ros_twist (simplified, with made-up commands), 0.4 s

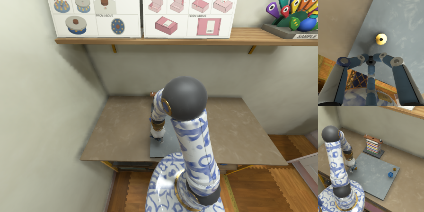R 335 162 79, 0 1 -100, 4 -100 -1, 17, tips 0 -15 146, 12 7 146, -18 11 146. Base. Camera 18 151 776, 66 1 -75, 1 -100 0

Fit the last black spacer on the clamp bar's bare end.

twist: {linear: {x: 0.000, y: 0.000, z: 0.000}, angular: {x: 0.00, y: 0.00, z: 0.00}}
gripper: {position: 0.002}
thumb: {thumb_x: 0.000, thumb_y: 0.000, thumb_z: 0.000}
index: {index_x: -0.002, index_y: 0.003, index_z: 0.001}
middle: {middle_x: -0.001, middle_y: -0.003, middle_z: 0.000}
cmd_vel: {linear: {x: -0.003, y: 0.111}, angular: {z: 0.000}}
